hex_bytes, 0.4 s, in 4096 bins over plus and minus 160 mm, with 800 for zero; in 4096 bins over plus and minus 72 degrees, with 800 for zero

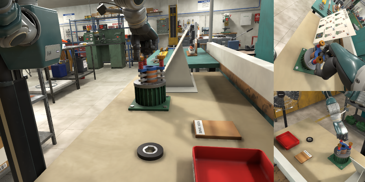R 9 94 682, -2 100 -1, 38 1 92, 12, tips 17 28 106, 18 65 108, 6 45 64, -11 43 57, -22 42 52. Base. Camera 264, -2 28 96, 100 7 0

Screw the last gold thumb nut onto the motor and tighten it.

7FA7E97F57F87FEB09FFF7FC7F080D8008008008007FF7FE8008008007FC8027F4800800800
